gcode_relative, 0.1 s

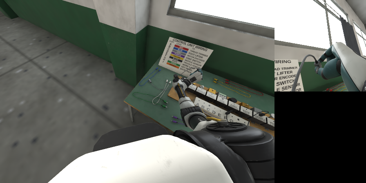R 491 -630 217, 61 -78 -13, -34 -41 85, 2, tips 15 35 124, 16 59 126, 7 45 62, -10 43 55, -22 42 51. Base. Head -12 57. Camera 60 -20 762, 52 -11 -84, -21 -98 0

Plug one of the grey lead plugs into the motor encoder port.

G91 G1 X0.0 Y9.9 Z-11.1 A3.5 B-0.7 C-1.8 S0.0
